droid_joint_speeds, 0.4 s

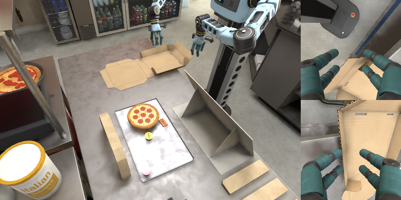R joints 57 67 -85 99 98 -49 -67, 447 -238 77, 8 46 -88, 1 88 47, 32, tips 19 -24 131, 19 24 131, -19 24 131, -19 -24 131. L joints 67 30 -96 123 69 -81 -54, 281 26 115, -10 -8 -99, 84 53 -13, 45, tips 19 31 131, 19 -31 131, -19 -31 131, -19 31 131. Torso joints 839. Base. Camera 1046 867 811, -30 -61 -73, -90 44 0

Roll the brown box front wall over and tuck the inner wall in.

[-0.07, -0.11, -0.05, -0.07, -0.12, 0.13, 0.04, 0.71, 0.000, 0.000, 0.000, 0.000, 0.000, 0.000, 0.000, 0.000, 0.000, 0.000, 0.000, 0.000, -0.07, 0.10, -0.03, -0.01, -0.06, 0.09, 0.03, 0.59, 0.000, 0.000, 0.000, 0.000, 0.000, 0.000, 0.000, 0.000, 0.000, 0.000, 0.000, 0.000, 0.000, 0.000, 0.000, 0.000]
